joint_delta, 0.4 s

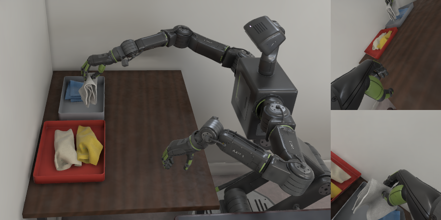R joints 103 34 -100 69 -122 43 -130, 737 -202 985, 42 2 -91, 90 6 42, 5, tips 13 41 122, 23 60 126, 4 63 126, -13 57 122, -27 55 109. L joints 90 86 -73 119 95 -67 5, 411 322 931, 0 -1 -100, -87 50 0, 39, tips 15 -20 125, 21 -74 125, 4 -74 125, -13 -75 122, -28 -77 109. Torso joints 287. Base. Camera 647 1441 1935, -13 -82 -56, -99 12 6

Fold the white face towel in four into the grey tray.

R459429503345490435482495t506528486i497481492m500488495r501498499l500500500 L500501500501500500500501t500500500i500500500m500501500r500500500l500500500 B500500500
